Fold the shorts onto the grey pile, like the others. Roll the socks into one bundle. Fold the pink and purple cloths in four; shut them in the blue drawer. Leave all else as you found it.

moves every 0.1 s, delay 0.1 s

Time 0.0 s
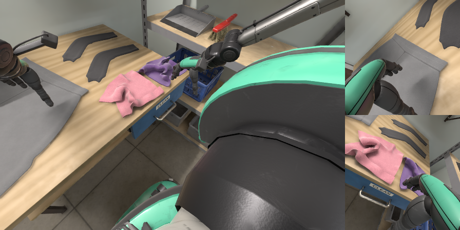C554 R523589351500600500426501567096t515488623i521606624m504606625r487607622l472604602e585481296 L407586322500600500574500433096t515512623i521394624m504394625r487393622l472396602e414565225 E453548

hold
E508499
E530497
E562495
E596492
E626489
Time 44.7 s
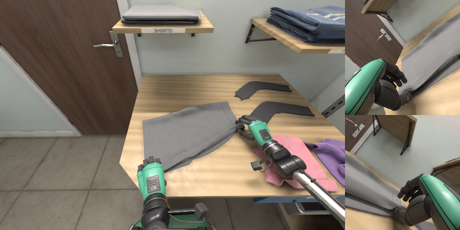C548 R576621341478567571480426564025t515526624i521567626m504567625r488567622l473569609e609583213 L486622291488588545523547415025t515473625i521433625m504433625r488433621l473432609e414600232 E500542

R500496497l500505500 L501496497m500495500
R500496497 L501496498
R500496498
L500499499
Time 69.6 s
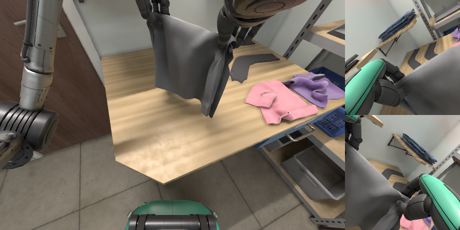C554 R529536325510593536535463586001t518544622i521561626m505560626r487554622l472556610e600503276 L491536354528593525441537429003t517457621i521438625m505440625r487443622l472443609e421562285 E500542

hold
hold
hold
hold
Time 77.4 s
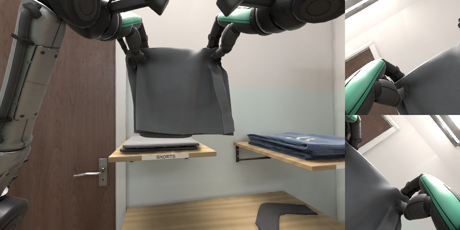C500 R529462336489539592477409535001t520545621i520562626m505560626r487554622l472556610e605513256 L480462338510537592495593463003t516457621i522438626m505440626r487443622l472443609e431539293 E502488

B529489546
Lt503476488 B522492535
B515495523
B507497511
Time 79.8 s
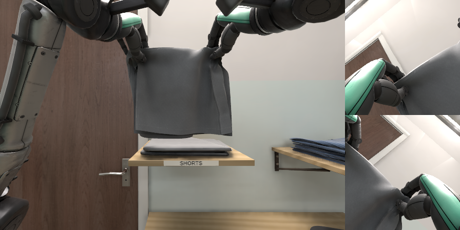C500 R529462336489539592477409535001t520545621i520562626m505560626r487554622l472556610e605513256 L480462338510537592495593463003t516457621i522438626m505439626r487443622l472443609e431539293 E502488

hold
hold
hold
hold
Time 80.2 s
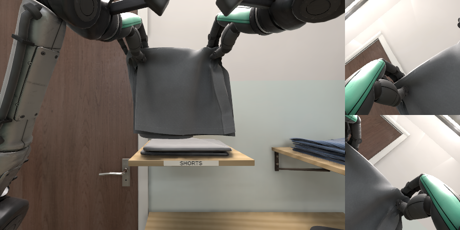C500 R529462336489539592477409535001t520545621i520562626m505560626r487554622l472556610e605513256 L480462338510537592495593463003t516457621i522438626m505439626r487443622l472443609e431539293 E502488

hold
hold
hold
hold
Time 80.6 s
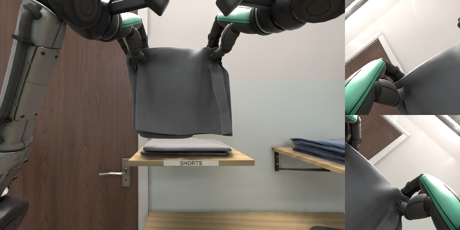C500 R529462336489539592477409535001t520545621i520562626m505560626r487554622l472556610e605513256 L480462338510537592495593463003t516457621i522438626m505439626r487443622l472443609e431539293 E502488

hold
hold
hold
hold
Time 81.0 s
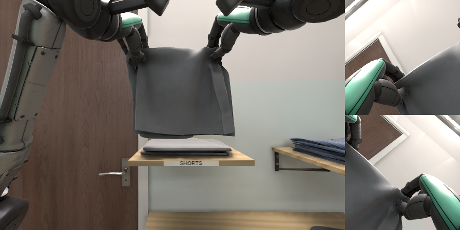C500 R529462336489539592477409535001t520545621i520562626m505560626r487554622l472556610e605513256 L481462338510537592495593463003t516457621i522438626m505439626r487443622l472443609e431539293 E502488

hold
R501500505 L501499504
R503500512501500500500 L503499511501500500500
R505500524502500500500 L505500523502500500500
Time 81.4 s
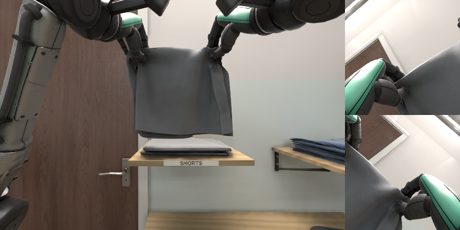C500 R529462338489538592477409535001t520545621i520562626m505560626r487554622l472556610e605513257 L481462339510537592495593463003t516457621i522438626m505439626r487443622l472443609e432539293 E502488

R507500533503500500500 L506501533502499500500
R508501539503499500500 L507501538503499500500
R508501539503499500500e493504512 L508501538
R508501537503500500500e492503511 L507501536504500499500
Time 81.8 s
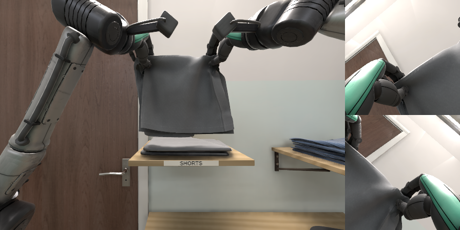C500 R531462349489536593477408533000t520545621i520562626m505560626r487554622l472556610e603515260 L483462350509535593495594465003t516457621i522438626m505439626r487443622l472443609e434541294 E502488

R507499535504500500500e491503512 L507500534504500499500
R505501535504500500500 L506501533504499500500
R505500534504499500500 L505501532504499500500e503496500
R505502532503499500500 L504502532504500500500e498494499
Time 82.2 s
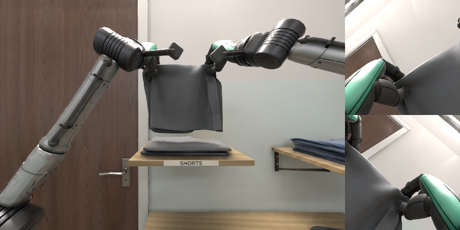C500 R534462364488532594476407529000t520546621i520562626m505560626r487554622l472556610e599516266 L486462365509531595496595469003t516457621i522438626m505439626r487443622l472443609e437542295 E502488

R505501530503500501500 L503501530504500499500e499493499
R503501529503500501500 L502501528503500499500e506496500
R502502528503500500500 L502501527503500500500e511498501
R502502527504500500500 L502501527503500500500e510497500
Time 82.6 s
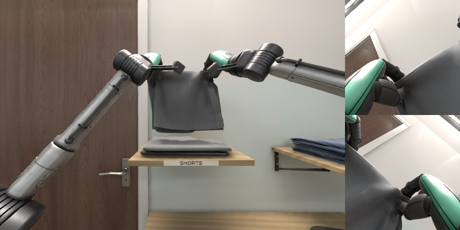C500 R535463377487529595477406526000t520546621i520562626m505560626r487554622l472556610e594518271 L487463378508527596496596473003t516457621i522438626m505439626r487443622l472443609e438539294 E502488

R502502527 L502502527503500500500
R501502526503500500500 L500502526503500500500
R500502524503500500500 L499503525503500500500
R499503523503501500500 L499503523503500499500
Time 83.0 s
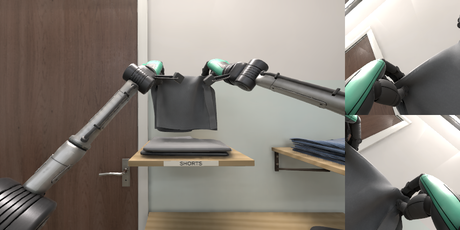C500 R536464389487526596476405522000t520546621i520562626m505560626r487554622l472556610e587519276 L488464390508524597495597476003t516457621i522438626m505439626r487443622l472443609e442538294 E502488

R499502522503501500500 L500502521504500499500
R500503520503500500500 L500502519
R501503517503500500500 L500503517503500500500
R501502515 L500502515
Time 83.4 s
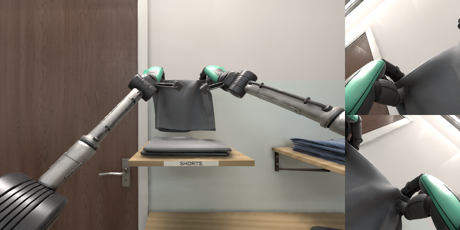C500 R536466398487522597476405519000t520546621i520562626m505560626r487554622l472556610e579520281 L487466399509520598496598480003t516456621i522438626m505439626r487443622l472443609e447535294 E502488

R500502514502500500500 L500502513
R500502513 L499502512
R500502512 L500503511502499500500
R501502510501501500500 L501503510
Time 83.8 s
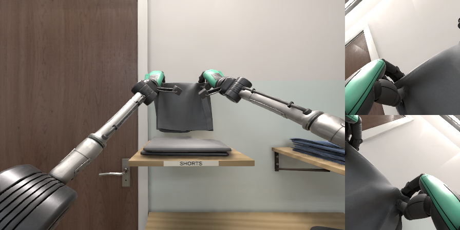C500 R536468404487520597476404517000t520546621i520562626m505560626r487554622l472556610e571520283 L487467405509519598496598481003t516456621i522438626m505439626r487443622l472443609e451532293 E502488

R501500507 L501503508501500500500
R501501505 L500501505
R500498502501500500500
L499499500
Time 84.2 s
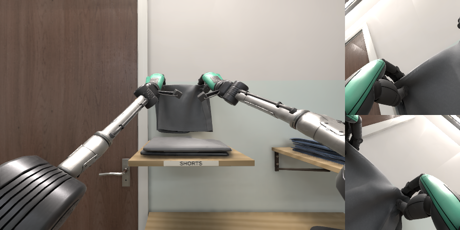C500 R536469408488519597476404516000t520546621i520562626m505560626r487554622l472556610e563519283 L488468409508518598496598483003t516456621i522438626m505439626r487443622l472443609e456529291 E502488

R500499500 L500499499
hold
hold
hold
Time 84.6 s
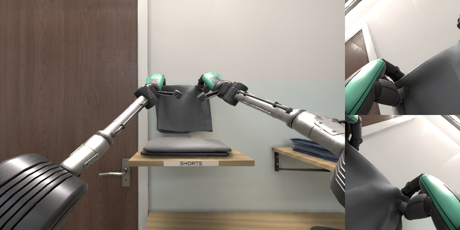C500 R536469409488519597476404516000t520546621i520562626m505560626r487554622l472556610e562519284 L488469409508518598496598483003t516456621i522438626m505439626r487443622l472443609e456528291 E502488

hold
hold
R500498499 L500498498e496498499
hold
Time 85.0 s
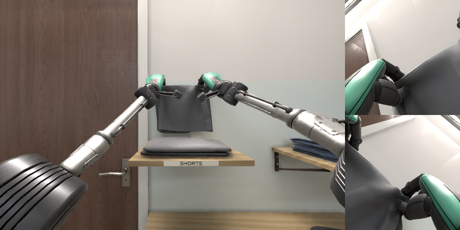C500 R536469409488519597476404516000t520546621i520562626m505560626r487554622l472556610e562519284 L488469409508518598496598483003t516456621i522438626m505439626r487443622l472443609e456528291 E502488

hold
hold
hold
R501499499
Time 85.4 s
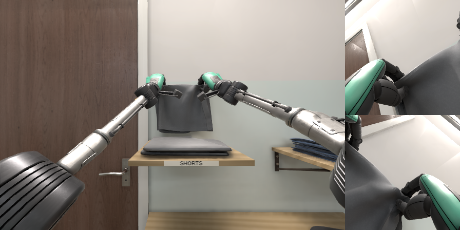C500 R536468408488519597476404516000t520546621i520562626m505560626r487554622l472556610e561518284 L488468409508518598496598483003t516456621i522438626m505439626r487443622l472443609e455527291 E502488

hold
hold
hold
hold
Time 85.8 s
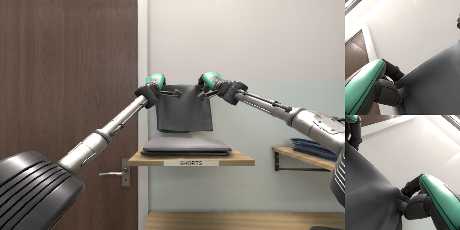C500 R536468408488519597476404516000t520546621i520562626m505560626r487554622l472556610e561518284 L488468409508518598496598483003t516456621i522438626m505439626r487443622l472443609e455527291 E502488

hold
hold
hold
hold
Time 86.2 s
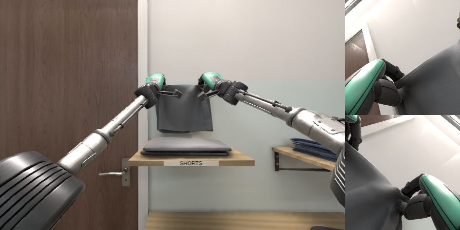C500 R536468408488519597476404516000t520546621i520562626m505560626r487554622l472556610e561518284 L488468409508518598496598483003t516456621i522438626m505439626r487443622l472443609e455527291 E502488

hold
hold
hold
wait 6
R499503500 L500502499
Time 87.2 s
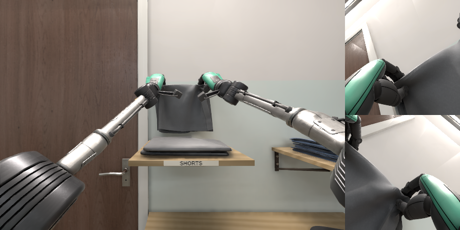C500 R536468408488519597476404516000t520546621i520562626m505560626r487554622l472556610e561518284 L488468409508518598496598483003t516456621i522438626m505439626r487443622l472443609e455527291 E502488

R499507499 L499505498
R499512498 L499510497
R500512494500500500500 L499511495
R501511489m500490495 L499512490
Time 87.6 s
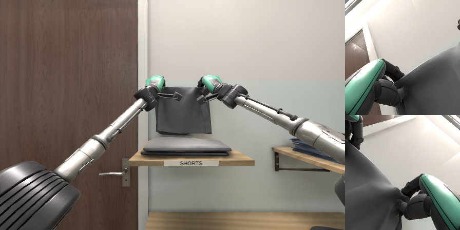C500 R535472408488519597476404516000t520546621i520562626m505560626r487554622l472556610e566522285 L487471409508518598496598483003t516456621i522438626m505439626r487443622l472443609e453531292 E502488

R501508484499500501500 L499510484499500500500
R500508481 L500509481
R499508481499499500500i499478491 L500509482498500500500
R499510483498499500500 L500511483498500500500
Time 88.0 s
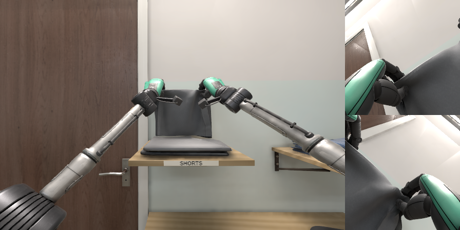C500 R536476402488520597477404517000t520546621i520562626m504560626r487554622l472556610e577532286 L487476403508519598496598482003t516456621i522438626m505439626r487443622l472443609e445541295 E502488

R499511485 L499511484498500500500
R499512485498500500500 L499511485498500500500
R500512485498500500500 L499511485498500500500
R500512485497500500500 L499511485498500500500
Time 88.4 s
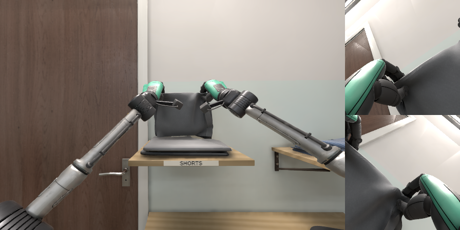C500 R536481396488523597476405519000t519546621i518562626m504559625r487554622l472556610e585538285 L487481397508522597496598479003t516456621i522438626m505439626r487443622l472443609e439548295 E502488

R500512485497500500500 L499512485498500500500
R499512486497500500500 L499512486497500500500
R500511487 L499511487
R500507491 L500507491498500500500
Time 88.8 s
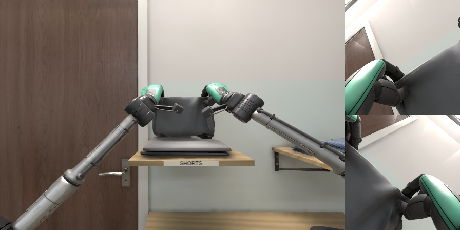C500 R535486389488526596477406523000t519546621i518562626m504559625r487554622l472556610e592543283 L487487390508525596496597475003t516456621i522438626m505439626r487443622l472443609e434554295 E502488

R500502496499500500500 L500502496
hold
hold
hold
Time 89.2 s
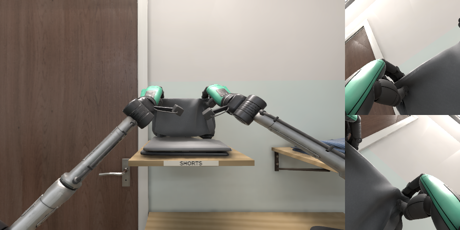C500 R535487389488527595476406524000t519546621i518562626m504559625r487554622l472556610e593544282 L487487389508526596496597474003t516456621i522438626m505439626r487443622l472443609e433555295 E502488

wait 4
R500501498 L500501498
R500503495 L500503495
R500507492499500500500 L499507492499500500500e492504499
R500510489498500500500 L499510489498500500500
R500512487497500500500 L499512487498500500500
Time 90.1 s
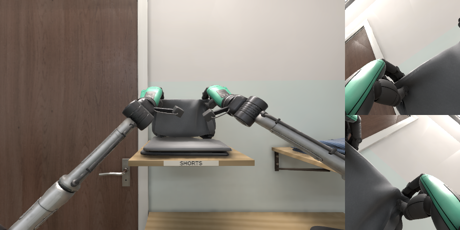C500 R535489386488528595476406525000t519546621i518562626m504559625r487554622l472556610e595545281 L487489387508527596496596473003t516456621i522438626m505439626r487443622l472443609e431556294 E502488

R500512486 L500512486498500500500
R500513487498500500500 L500512486497500500500
R500513487497500500500 L500512487497500500500
R500513487496500500500 L499513487497500500500
